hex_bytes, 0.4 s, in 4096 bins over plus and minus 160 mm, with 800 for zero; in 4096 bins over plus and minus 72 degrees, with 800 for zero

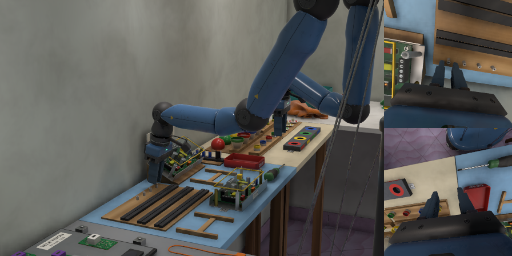R 323 531 2062, 0 100 0, -42 0 -91, 45. L -125 613 1773, -16 98 8, -44 0 -90, 20. Base. Camera 650, 0 24 97, 100 1 0

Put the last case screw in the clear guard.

800800800800800800853805800838800800800FFF800800800
